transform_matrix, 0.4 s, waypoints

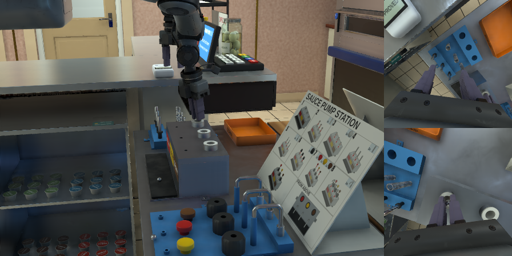R 456 102 150, 15 8 -99, 49 -87 0, 13. L 415 384 274, 0 0 -100, 70 -71 0, 55. Base. Camera 217 -1286 561, 15 94 -31, 99 -16 -2
right matrix: 0.859 0.489 0.149 0.456 0.482 -0.872 0.085 0.102 0.171 -0.001 -0.985 0.150; gripper: 0.013
left matrix: 0.712 0.702 -0.004 0.415 0.702 -0.712 0.000 0.384 -0.003 -0.003 -1.000 0.274; gripper: 0.055
base: 0.000 0.000 0.000

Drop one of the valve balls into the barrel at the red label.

right matrix: 0.860 0.488 0.150 0.457 0.481 -0.873 0.085 0.105 0.172 -0.001 -0.985 0.148; gripper: 0.029
left matrix: 0.712 0.702 -0.004 0.415 0.702 -0.712 0.000 0.384 -0.003 -0.003 -1.000 0.273
